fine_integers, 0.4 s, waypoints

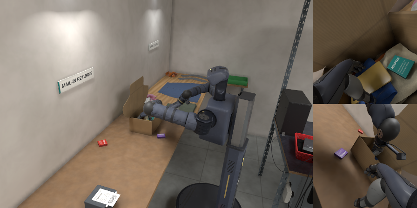R 428 -110 892, 2 1 -100, 77 63 2, 80, tips 15 -1 124, 21 94 125, 3 94 125, -13 95 122, -28 96 107. L 612 18 839, 2 1 -100, -98 -22 -2, 87, tips 15 4 125, 21 -97 126, 4 -98 126, -13 -98 122, -28 -98 106. Base. Camera -299 1369 1742, 47 -78 -41, -85 -52 3
42798,-10989,89189,13443,28299,296,7978,1470,-90,12425,2087,9392,12520,347,9383,12526,-1264,9491,12154,-2798,9554,10683,61204,1818,83918,-24366,19549,-125,8661,1508,396,12497,2127,-9746,12560,399,-9785,12556,-1255,-9817,12165,-2799,-9807,10553,0,0,0

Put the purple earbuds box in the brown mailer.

42800,-10991,89192,13444,28298,296,8001,1479,-117,12428,2082,9412,12517,352,9349,12527,-1260,9512,12152,-2753,9624,10634,60448,3112,96214,-23832,20340,-242,8682,1498,499,12412,2128,-9739,12563,401,-9769,12559,-1245,-9730,12146,-2791,-9814,10549,7,0,-3
